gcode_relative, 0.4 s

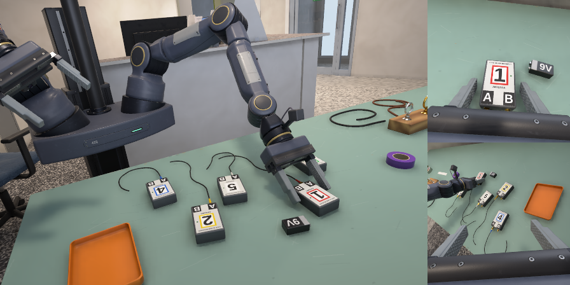R 431 -152 257, 54 50 -67, 35 -86 -36, 110. L 743 219 21, 77 -15 -63, -19 -98 0, 74. Camera 1022 -207 362, -76 52 -40, 59 80 -9

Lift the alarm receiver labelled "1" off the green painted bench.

T2 G91 G1 X0.7 Y-0.3 Z0.0 A0.0 B0.0 C0.0 S14.7
